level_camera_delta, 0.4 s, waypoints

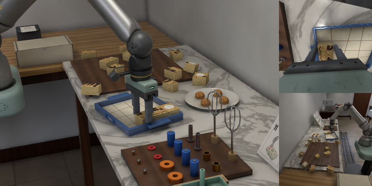R -18 599 1266, 0 100 1, -53 -1 85, 59. Base. Camera 1441, -2 38 92, 100 5 0

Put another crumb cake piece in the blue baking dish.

R518466540497508496500 B500500500
